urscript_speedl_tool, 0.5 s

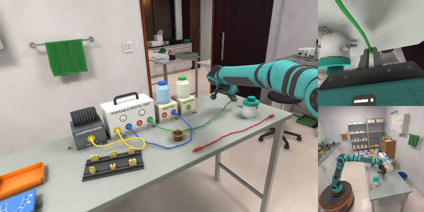R 402 426 1012, 56 76 34, -52 0 85, 13. Camera 496, -3 39 92, 100 8 0

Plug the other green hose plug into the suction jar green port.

speedl(in_tool([0.014, 0.018, -0.084, -0.47, 0.01, -0.54]), a=5)
rq_move(255)
